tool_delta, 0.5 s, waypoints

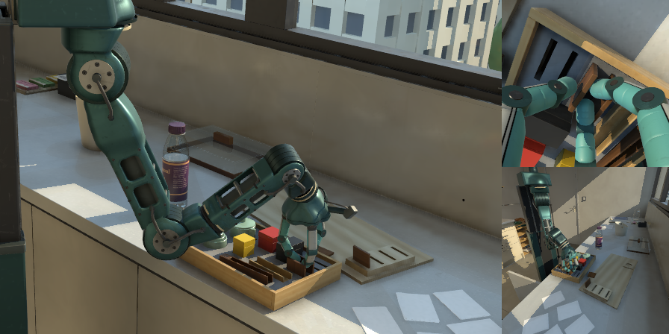R 160 731 1445, 5 100 5, -70 7 -71, 15, tips 0 -19 153, 12 7 152, -12 7 152. Base. Camera 1663, 2 35 94, 100 -7 0

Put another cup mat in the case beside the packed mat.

R500500492500500500499t500500500i500500499m499501500
